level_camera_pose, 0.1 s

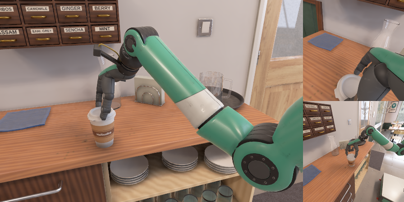R -167 271 610, -31 94 -13, -39 0 92, 46, tips 22 14 154, 21 104 155, 9 56 79. Camera 1305, -1 38 93, 100 2 0
R458568403469594487461500592046t500500500i500500500m500500500

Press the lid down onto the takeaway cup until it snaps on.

Rt501499500i500501500
